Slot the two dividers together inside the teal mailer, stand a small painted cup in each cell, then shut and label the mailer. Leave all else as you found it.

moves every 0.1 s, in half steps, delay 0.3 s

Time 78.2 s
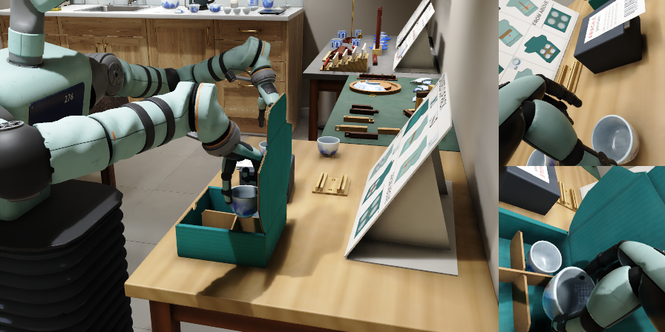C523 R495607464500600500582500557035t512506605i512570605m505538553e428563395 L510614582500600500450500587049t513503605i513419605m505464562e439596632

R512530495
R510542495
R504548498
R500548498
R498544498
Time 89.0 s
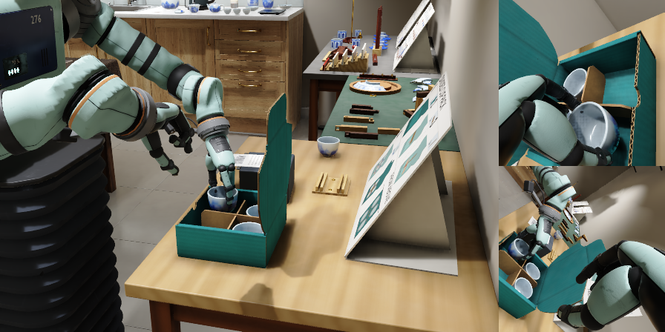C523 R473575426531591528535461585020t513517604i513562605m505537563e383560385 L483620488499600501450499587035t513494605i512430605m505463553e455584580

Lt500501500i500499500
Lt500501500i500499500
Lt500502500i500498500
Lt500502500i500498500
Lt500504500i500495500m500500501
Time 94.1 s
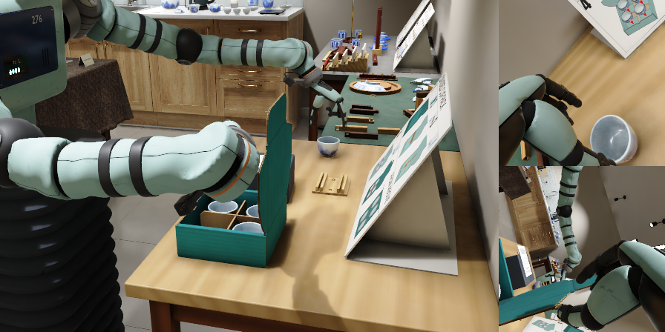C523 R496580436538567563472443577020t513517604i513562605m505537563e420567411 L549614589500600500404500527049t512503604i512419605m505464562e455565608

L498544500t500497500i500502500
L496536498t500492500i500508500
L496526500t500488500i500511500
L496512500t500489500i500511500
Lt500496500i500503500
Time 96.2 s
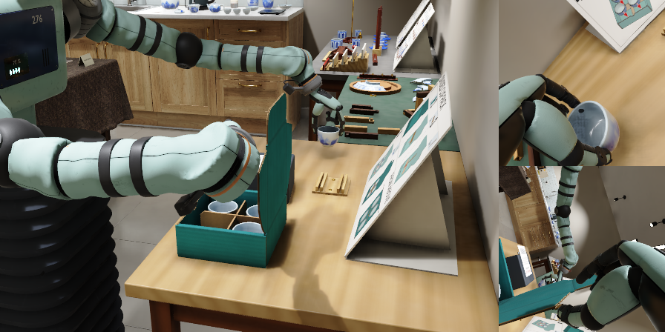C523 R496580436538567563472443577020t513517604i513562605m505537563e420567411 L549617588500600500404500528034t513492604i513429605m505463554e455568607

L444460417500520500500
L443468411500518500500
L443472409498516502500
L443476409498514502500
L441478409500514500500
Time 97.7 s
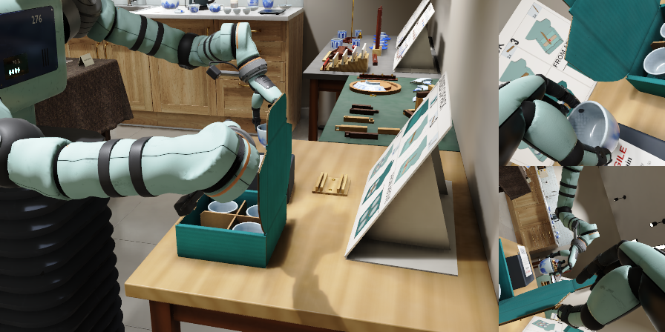C523 R496580435538567563472443577020t513517604i513562605m505537563e420566411 L508596521502600501423501564034t513492604i513429605m505462553e458567602

L443502411500514502500
L445506411500514500500
L447512411500516500500
L448518413500516502500
L452522421498518502500
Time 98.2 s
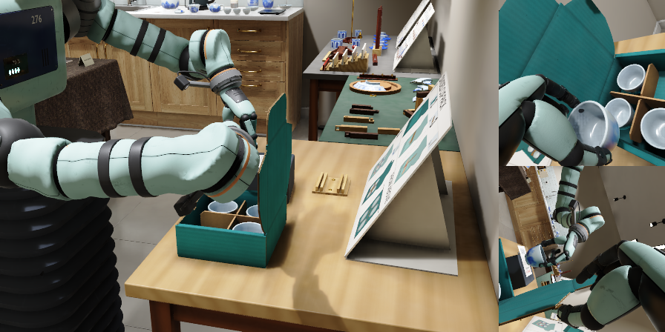C523 R496580435538567563472443577020t513517604i513562605m505537563e420567411 L492597493502600501433501574034t513492604i513429605m505462553e463571584

L457528436498518502500
L470530454498518502500
L481528471498516500500
L491516487498508500500
hold
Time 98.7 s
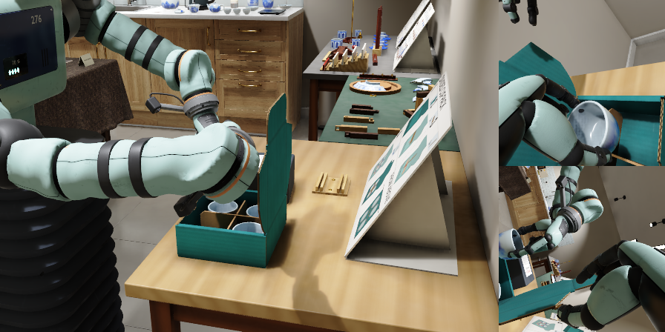C523 R496580435538567563472443577020t513517604i513562605m505537563e420567411 L480604472500600501446499584034t513492604i513429605m505462553e462575565

hold
hold
hold
hold
L500498504
L500498506
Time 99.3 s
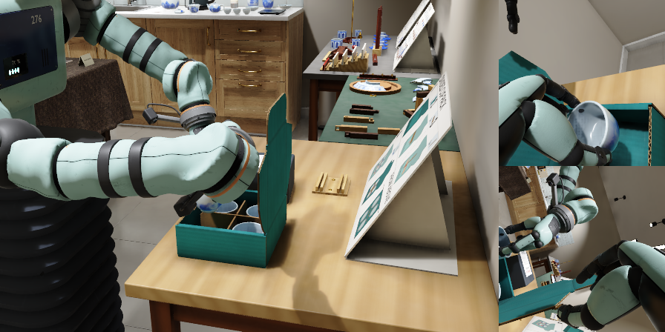C523 R496580435538567563472443577020t513517604i513562605m505537563e420567411 L478607469500600500450500587034t513492604i513429605m505462553e461577562

hold
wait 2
L500512502
L502530504
L500546504
L498554502
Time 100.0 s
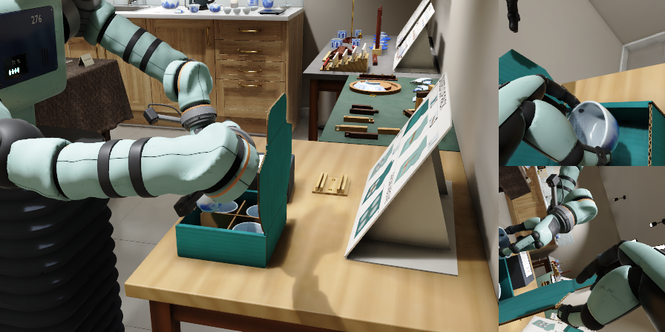C523 R496580435538567563472443577020t513517604i513562605m505537563e420567411 L478607469500600500450500587034t513492604i513429605m505462553e461577562

L498554502
L498548502
L498534502
L498522504t500487499i501513499
L498510504t500496500i500504500
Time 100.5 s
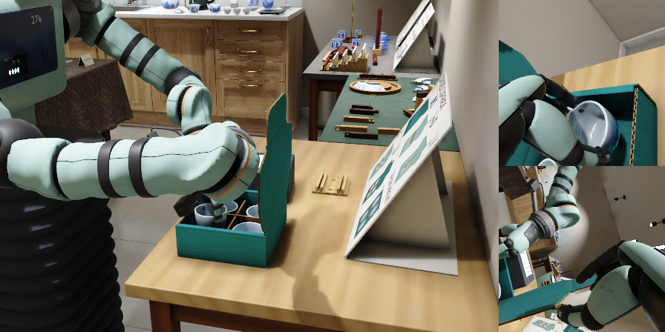C523 R496580435538567563472443577020t513517604i513562605m505537563e420567411 L479619469500600500450500587034t513493604i513429605m505462553e457582563

Lt500501500i500499500
L500498502t500501500i500499500
Lt500502500i500498500
Lt500502500i500498500
Lt500505500i500495500m500500501
Lt500504500i500496500m500501505
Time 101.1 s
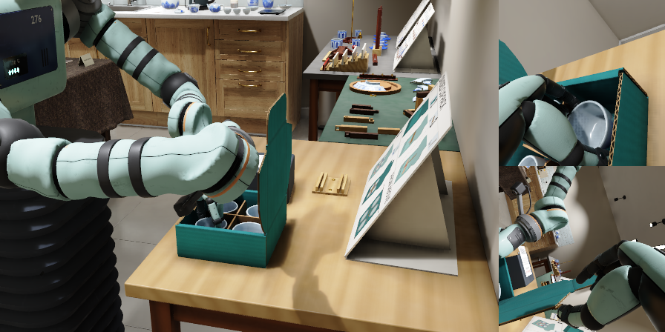C523 R496580435538567563472443577020t513517604i513562605m505537563e420566411 L479626470500600500450500587037t513495604i513427605m505462553e455585563

Lm500500505
Lm500500505
Lm500500505
hold
Lm500501503
Lm500500502
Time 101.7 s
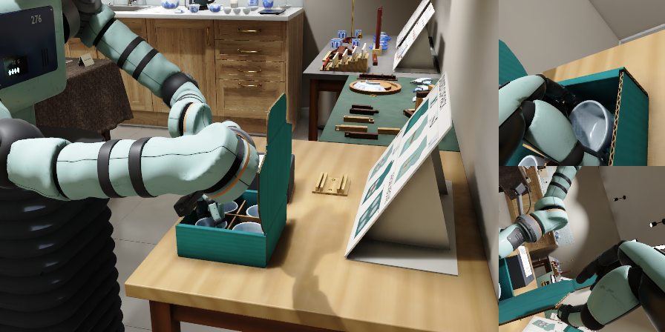C523 R496580435538567563472443577020t513517604i513562605m505537563e420566411 L479626470500600500450500587044t513499604i513422605m505463558e455585563

hold
L498492502
L498474502
L498452502t500497500i500503500
L500428506496506498500t500492500i500509500
L503412510492512494500t500488500i500512500
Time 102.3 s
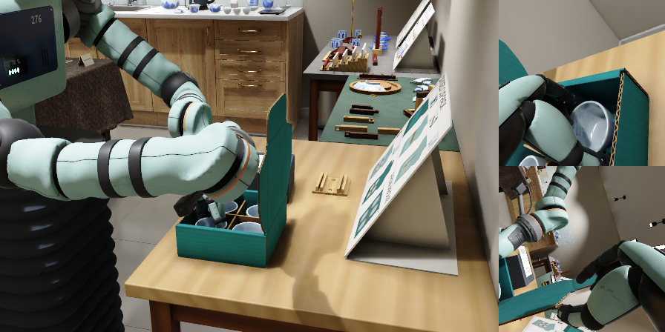C523 R496580435538567563472443577020t513517604i513562605m505537563e420566411 L479626470500600500450500587044t513499604i513422605m505463562e455585563

L509418518487520489500t500489500i500512500
L513434527483526487500t500490500i500505500
L520442533481528487500t500498500i500505500
L526448539481528487500t500499500
L534450546481528487500t500498500
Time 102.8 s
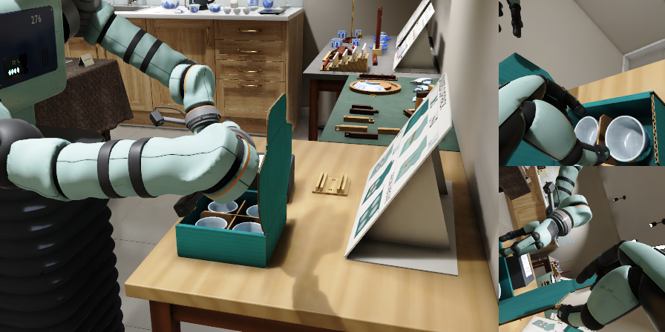C523 R496580435538567564472443577020t513517604i513562605m505537563e420566411 L480606472506600492461509592026t513488604i513435605m505463563e460578568

L539454550483530487500t500496499i500504499m500500499
L543458552483530487500t500499500i500501500m499500500e497484552
L547460555481528487500t500497500i500503500
L549462557481528487500t500500501i500499500
L553466559483530487500i500499500
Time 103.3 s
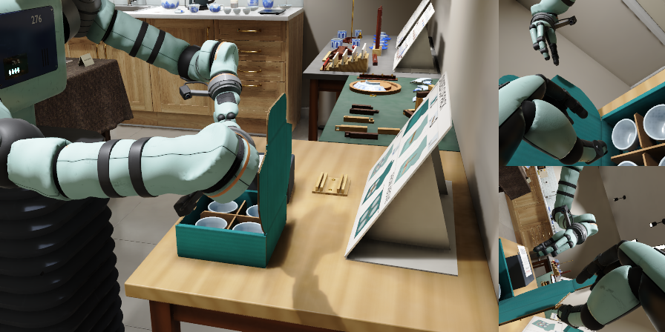C523 R496580435538567563472443577020t513517604i513562605m505537563e420567411 L490593483514595472489529595020t513483604i513439605m505463562e462572584

L553470557483530487500
L549474553481528487500
L546476548483528487500
L542480544483528487500
L538484538483530487500t500500499
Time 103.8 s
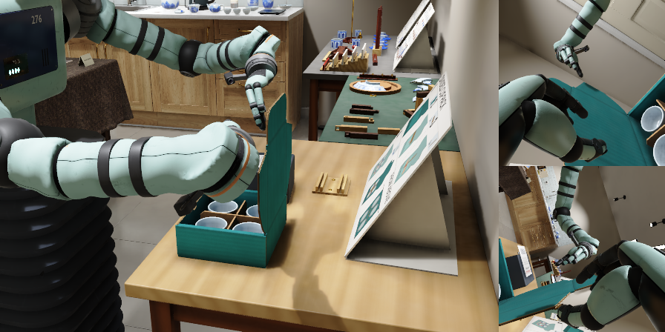C523 R496580435538567563472443577020t513517604i513562605m505537563e420567411 L504584498515587452519545587020t513483605i513439605m505463562e460571594

L530488532485530487500
L519494519485530487500
L510500509485528489500e515498443
L504502500487524489500e511502441
L498504496490520491500
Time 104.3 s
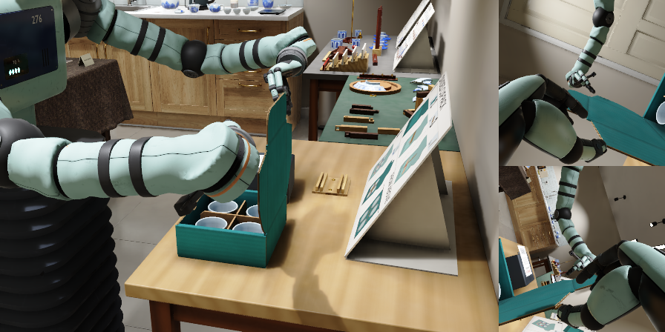C523 R496580435538567563472443577020t513517604i513562605m505537563e420567410 L515579509509576435547554570019t513483604i513439605m505463562e462570589

L496500496496512496500
hold
hold
hold
hold
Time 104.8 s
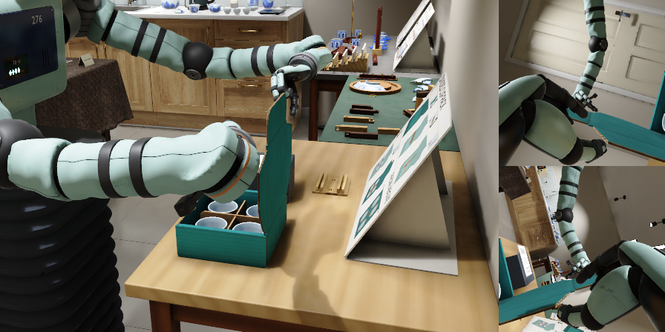C523 R496580435538567563472443577020t513517604i513562605m505537563e420567410 L516580508501568427562557554020t513483604i513439605m505463562e465569578

hold
L496496500
L494496500
hold
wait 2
R503508512 L499508490498504500500e502502466
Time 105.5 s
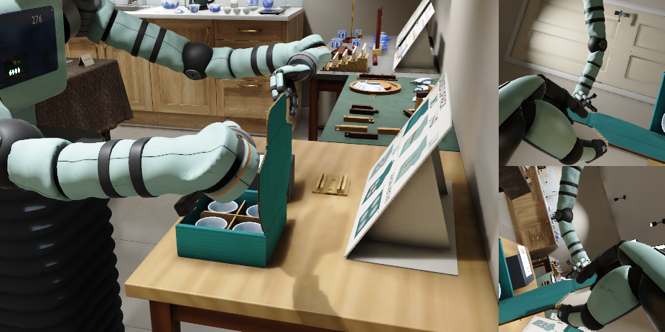C523 R496580435538567563472443577020t513517604i513562605m505537563e420567410 L516580508502569427562556555020t513483604i513439605m505463562e465569578

R509518522e517508529 L501520476498506498500e505500444
R513528529498500498500e522514541 L502530466498506498500e505492438
R516532533e522510541 L500534464500506498500e507484438
R514528531 L498528468500504498500
R509518524500502500500 L495518476500500498500
R499506516498514504500 L491506489502486500500
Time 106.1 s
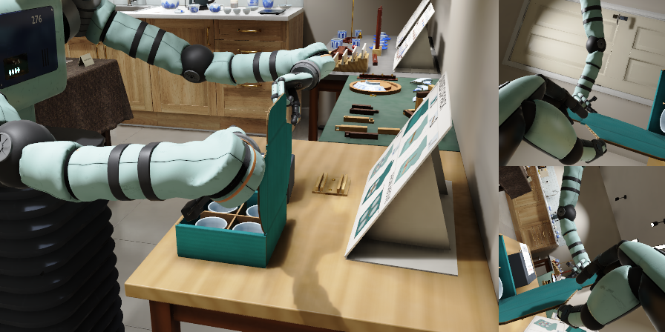C523 R498584439539567563471444577020t513517604i513562605m505537563e422569415 L516585504499567426564557551020t513483604i513439605m505463562e465569569

R491500510498528508500 L488498497504472502500
R488496507500534508500 L486496503506466504500
R490494505500534508500 L488496503506464506500
R492496506499534510500 L490496501504466508500
R492496506501532510500t500503500i500498500m500500499 L490496499503466510500
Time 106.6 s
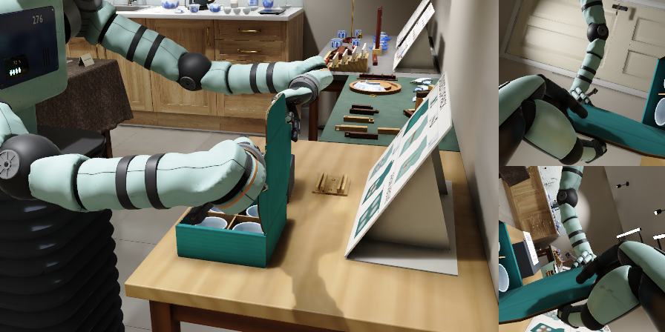C523 R501590444541569560478444580020t513517604i513562605m505537563e419576418 L516590498503568427561557555020t513483604i513439605m505463562e462575568

R490496505503532512500t501508499i500494499m500500498 L488496499505468512500
R490496507503532514500t502512498i501490498m500500497e465520488 L486496499505470514500t501497500i500503500m501500500
R487496509505532512500e465516488 L484496499503468514500t502493499i501507499m501500498
R487496511506532508500t503507499i500494499m500500497e466522496 L484496497501466512500t502488498i501511498m501500497
R489498511504532506500t502503500i499499500 L484496495502466508500t502489499i500509498
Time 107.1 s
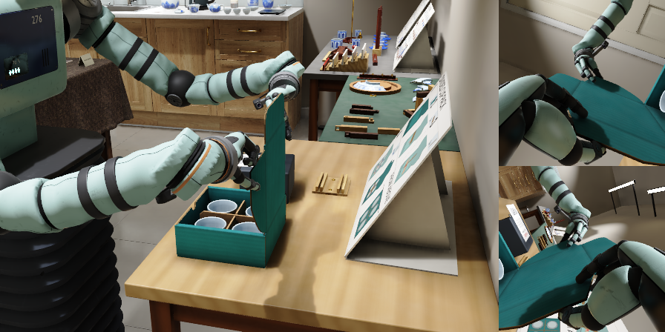C523 R499589445551574543513444582019t511517604i513561605m505537562e407588416 L514590498521574436533556576021t511484604i513438605m505463562e453587578

R491498514504534506500t502500500i499502501m500500497 L484496495500466508500t502492499i499504499m500500497
R493498514504534506500t502499500i499503501 L486496493500466508500t502498500i499499500m500500497
R493498514502532506500t503498501i499503501m500500499 L486498493500466506500i500500501
R495498518490524507500i499503500m500500501 L487498489510472501500i500499501m500500498
R497500522478514509500m500500502 L487498483522482495500t503499501i500499501m499500500
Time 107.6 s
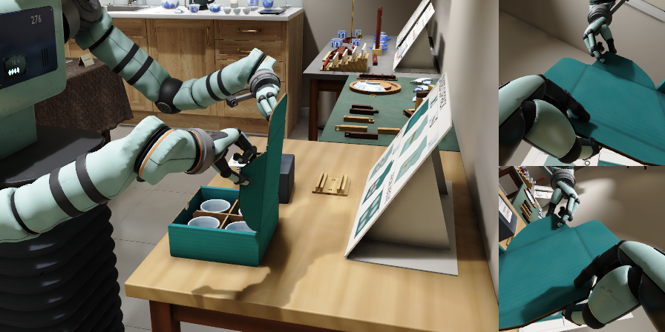C523 R497589448556578529542444571012t510521604i514556604m505537558e397593414 L511590497531578446501556583011t510478603i514446604m506463559e446593583

R499500522472502509500t503501500i500502500m500500502 L487500481528496491500m500500501
R499500522470492508500t503500500i500503501m500500505 L487500479530506492500t502498500i499499500m500500502
R499500524470484508500m500500504 L487500481532514492500t503502500i499494500m500500505
R499500522471480511500e536472496 L487500483530520494500e535468484
R499500520473478511500t503503500 L489500483528522495500m500501503e533468482
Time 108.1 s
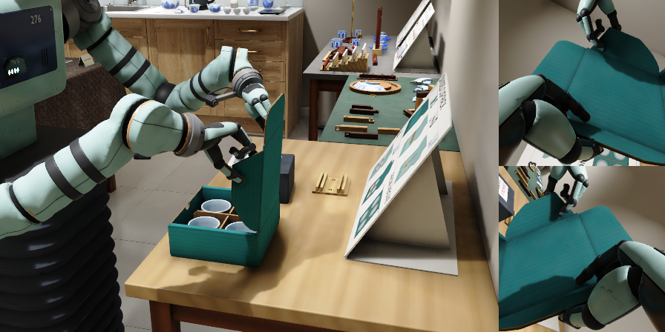C523 R496590451554584508558456569019t511517605i513559605m505537558e397594415 L508590495542583464485546588015t510481604i513444605m505463557e445594581

R499500520473476511500 L489500483528524495500t503499500m500500501e533466482
R501500520473476511500t502505499 L489500483528524493500m500500501
R501500518474476509500 L491500485528524495500t503496500
R501500514478476509500t501507499 L493500488524526495500t503494500
R500498506482474507500 L496500494520528495500
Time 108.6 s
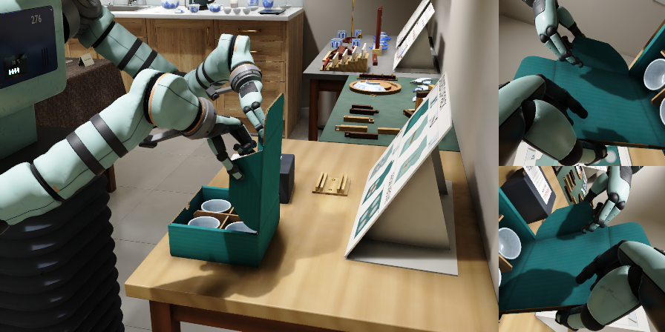C523 R496591456547588495546480586023t513513605i513562606m505537562e405587413 L505591490543588480503521598023t512487605i513439605m505464562e454586577

R497498490488468505500t500508499 L501500510514530497500t502492499
R493498476494464502500t500508499 L507500526506534500500t502492499
R492498468498464500500 L510498533502536500500t501493499
R494498470500466500500t499505499 L512498531500534500500t500494499
R495496482500478500500 L507498520500522500500
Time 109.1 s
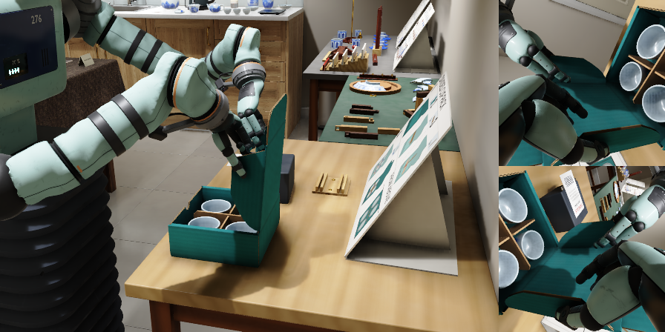C523 R496591457544589489525500597021t514516604i513562606m505537562e412579412 L504592489543589487527500596022t514486605i513438605m505464563e460578574

R496496494t499501500 Lt499499500
Rt499497501 Lt498503501
Rt499499501i500496500 Lt498500501i500503500
Rt500503501i500493500 Lt499497500i500505500
Rt500504500 Lt500495500
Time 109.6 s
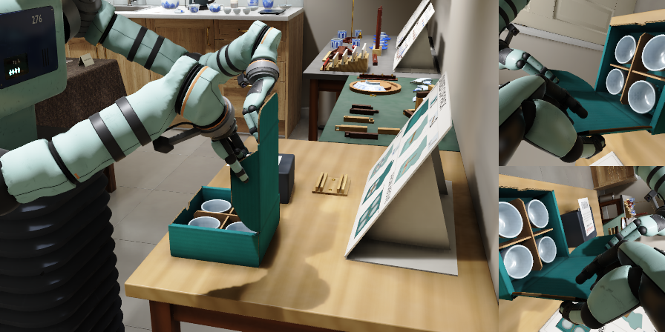C523 R495592452545589499502500600015t513521603i513562606m505537562e412576409 L507592495539589478549500587015t514479604i513438605m505464563e461576577

Rt500505500i500493500 Lt500495500i500505500
Rt500499500i500493500 Lt500496500i500505500
Ri500493500 Lt500501500i500505500
Ri501493500 Li500505500
Ri501493500 Li501505500
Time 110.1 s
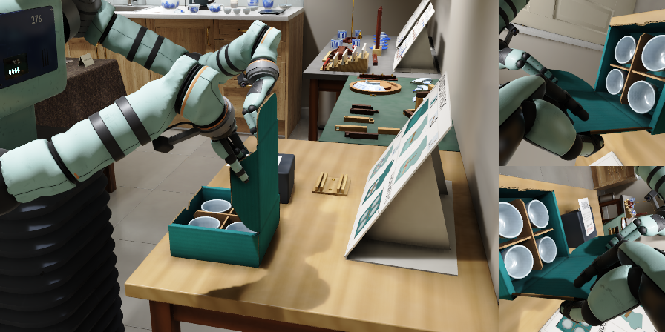C523 R495592452545589499502500600012t513522605i513556606m505537562e412576409 L507592495539589479549500587012t513478604i513442605m505464563e461576577

Ri501493499 Li501505500
Rt500510498i501490496m500500499 Lt500501500i501505500
Rt500504500i500497499m499500500 Li500505500
Rt500503500m499500500 Li500505500
Rt501510497i501492497m500500499 Lt500498500
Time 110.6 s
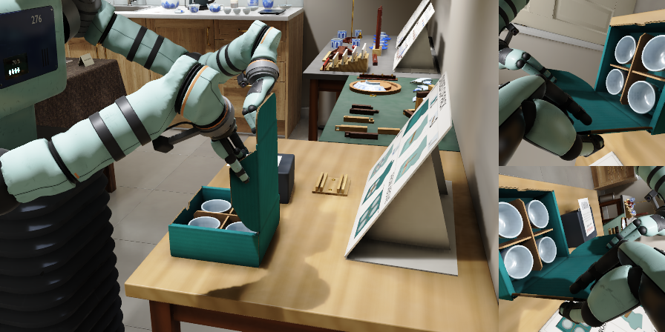C523 R495592452545589499502500600008t513521605i514545606m505537562e412576409 L507592495539589479549500587008t513478605i513450606m505464563e461576577

Rt502521492i504480490m501500497 Lt501489498i502509497m500500499
Rt502518494i503484492 Lt500497500i500503499m500500499
Rt502512496i502489495m500500497 Lt500495499i501505498
Rm500500497 Lt501486496i502514494m500500498
Lt503477490i505523487m500500497
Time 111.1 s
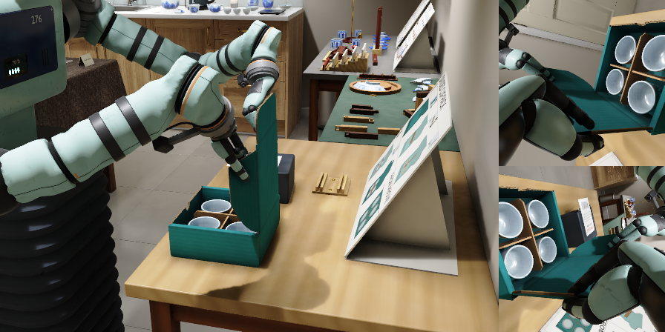C523 R495592452545589499502500600000t512527604i515539604m505537561e412576409 L507592495539589479549500587003t513476604i514457605m505464563e461576577

Rm500500497 Lt503475489i505523486
Lt503476490m500500497
Lt504484495i503514493m500500497
Rm500500498 Lt504486496i502511495
Lm500500497
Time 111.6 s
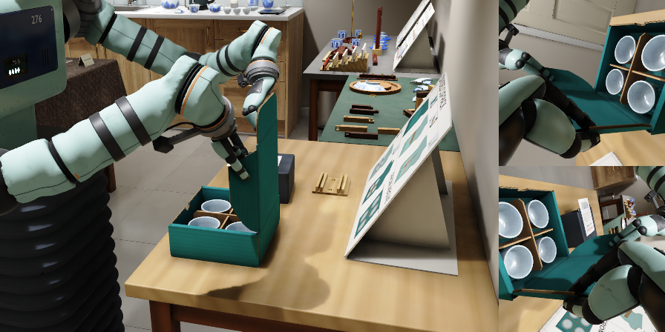C523 R495592452545589499502500600000t512528604i515539604m505537557e412576409 L507592495539589479549500587000t512472604i515463604m505463560e461576577

Lt504484495i503514493
Rm500501498 Lt503485495i502512494m500500498
R498496502 Lm500500498
Lt504485495m500499498
hold
R498496502
hold
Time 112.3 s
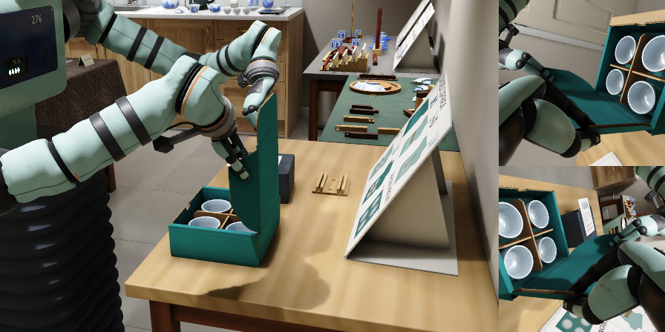C523 R495592452545589499502500600000t512528604i515539604m505538552e412576409 L507592495539589478549500587000t512472604i515462604m505463554e461576577

hold
R492498506498512496500 L490498499498488496500
R487500511498524492500 L482500499498474492500
R483500513499526490500 L480500499497470490500t504484494i502514493
R485500511497526488500 L480500497495470488500t504485495i502512494e478532505
R487502511499528488500t503512496 L480500495495470488500
R487502511501528488500e479534515 L482502495495470490500t504484494i502514493
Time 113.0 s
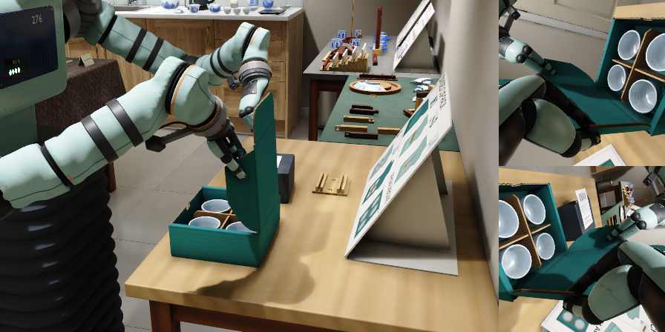C523 R494592453548587493513501599000t512527604i515538604m505538552e410578409 L505592495545588483537499593000t512472604i515462604m505462553e460578579

R487502511501526488500t504514495i502488494 L482502495495470490500t504480493i503516492
R487502511499526488500t504517494i503486492 L482502495493470490500t505477491i504519489
R489504511501526488500t504520492i503483490 L484502495491470489500t506474489i505521487
R489504511501526486500t504523491i504481489 L484502495493470490500t506472487i505523485
R489504511501528486500t505526488i505479487 L484504495493470490500t507469485i506525483
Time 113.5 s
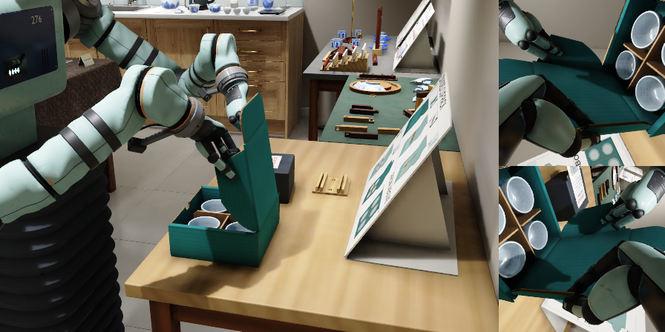C523 R491593455554582479538498593000t513527604i515538604m505538552e403586411 L501593494557582493510502600000t512472604i515463604m505462553e454586580

R489504511503528488500t506528486i505476484 L484504493490470491500t507469484
R491504512503526488500 L484504493490470491500
R491504512503524486500 L484504495491470489500
R485508511501520482500 L480508497489476485500
R480512509497514478500 L476512501489484479500
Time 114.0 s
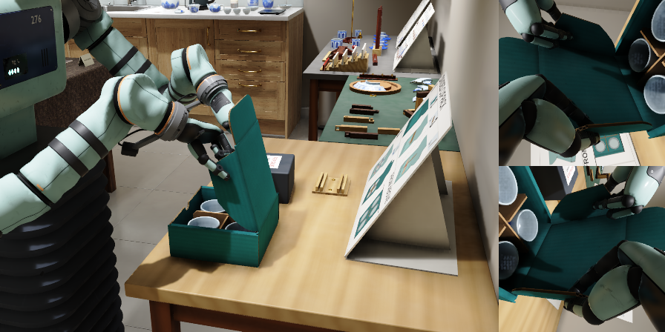C523 R488594458556576467559491580000t512528603i515537603m505538552e398595417 L498594493564576503482511598000t511472604i515463603m505462553e446595575

R473518511493506472500 L472518505491492474500
R472522509490502469500 L472522507494498470500
R474524507487496471500 L472524507496504468500
R474526507485492471500 L476526509498508468500
R476526505483490473500 L478526509500512470500
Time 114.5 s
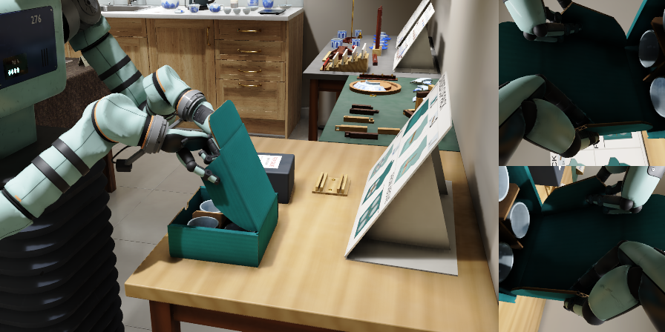C523 R484597460566562459566478572000t512528603i515537603m505538552e387604424 L493597493576564507471525592000t511471604i515463603m505462553e435603575

R480526503483488477500 L482526509503512472500t506477491i504519489
R488516501489492487500 L488518507503508482500t502492498i501507497
R494506500 Lt500501500i500499500
Rt506525489i504479487 Lt500501500
R500500500t506518493i503486492 Lt501501500i500498501
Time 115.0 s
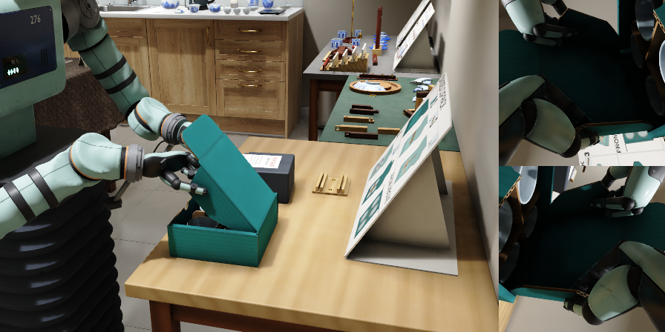C523 R478603461582539458554473580000t512528603i515537603m505538552e371606422 L487603495591541499486532594000t511472604i515463604m505462553e427605586

Rt506513496i502490495 Lt501501499
Rt506516494i503487493 L500498500t502504499i499492501m500500501
Rt506520492i504484491 Lt503510500i498482501m500501505
R500498500500500498500t506523490i504481489 Lt503515500i498479501m500500505
Rt506526489i505479487 Lt501510501m500500505
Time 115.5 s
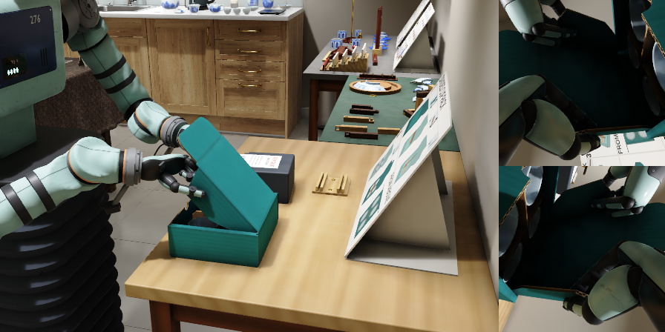C523 R478603461582539458553473580000t513527604i515538604m505538552e370606421 L487604495592540499487532594001t510476604i515461604m505462553e427605588

Rt506528486i505477484 Lt500503501m500500502
Lt500497501m500500502
Ri505477485 Lt500495500m500500502
Rt507528486 Lt500495500
L500498504m500500502
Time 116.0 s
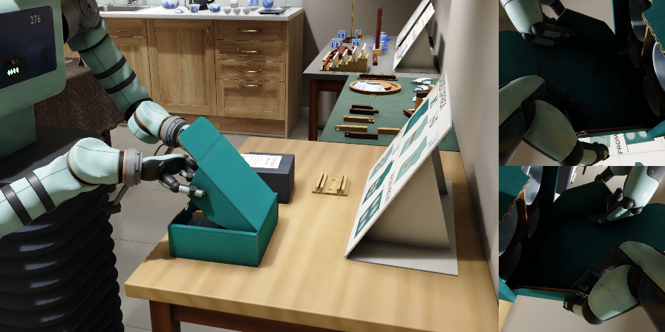C523 R478603461583538459553473580000t512528603i515537603m505538552e370606422 L487603495592540499487532594024t513488605i513440605m505463559e427605588

hold
L496496504
L480488505m500500501
L464482506
L457478514
L461476524
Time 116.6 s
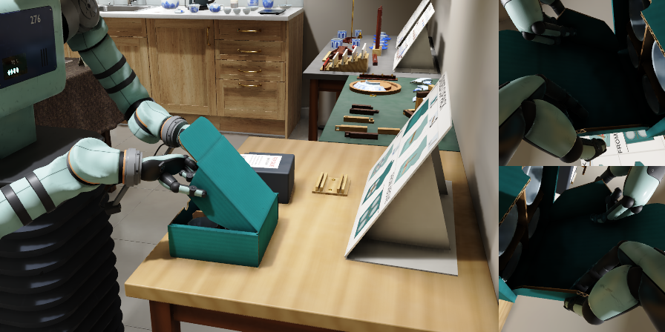C523 R478603461583538459553473581000t512528603i515537604m505538552e370606421 L487603496592540499487532594018t513482605i513439606m505463561e426605588

L480480547496500502500
L501482566492498506500
L517476561481498511500e495478558
Rt508527487 L522470545473498515500e502480542
L519460525471498517500e505488518
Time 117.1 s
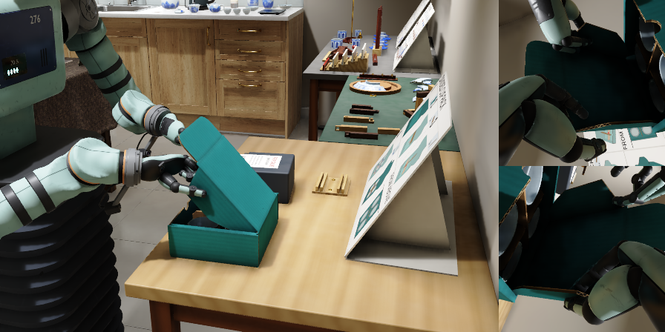C523 R478603461583538459553473581000t512529603i515538604m505538552e370606421 L478599502591541498487533594018t513482605i513439606m505463562e421606594

L514448505471496519500e510498493
L509440482471496519500
L502434466469498516500
L494432458469498516500
L490436453469498516500
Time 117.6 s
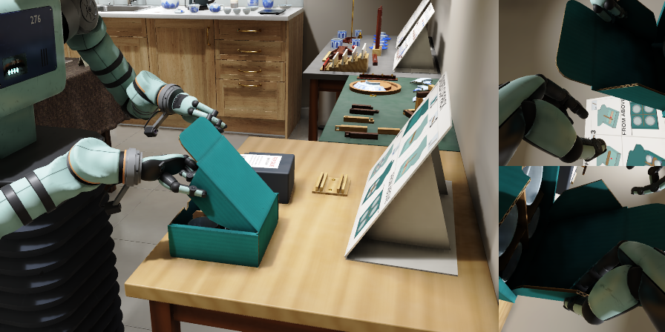C523 R478603461583538459553473581000t512528603i515537604m505538552e370606421 L483590511585552489479551583018t513482605i513439606m505463562e421602602

L487446451469498516500
L482456455469498516500
L478466461469498516500e485514437
L476476467469500514500e486510457
L473488473469500514500e483508477
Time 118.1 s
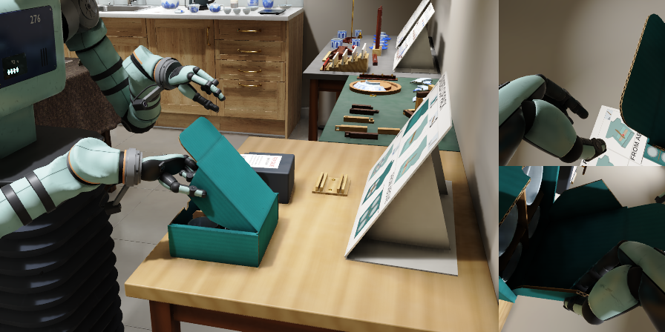C523 R478603461583538459553473580000t512528603i515537604m505538552e370606422 L481574499575560474468569565018t513482605i513439606m505463562e425607583

L471498478469500516500e481508489
L471506484469498516500e476508503
L468514490469498516500e469510512
L468524496469500516500e461510524
Rt508528487 L468530502469500514500e458510532
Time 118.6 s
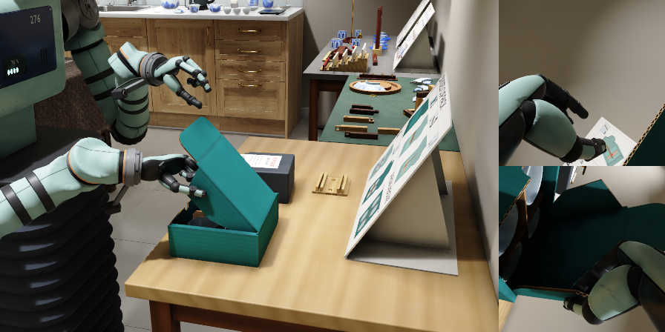C523 R478603461583538459553473581000t512528603i515537604m505538552e370606422 L475569490566561457456579543018t513482605i513439606m505463562e420610572

L474528505473500513500e464508532
L480524505481500511500e467506522
L488514503490500505500
hold
hold
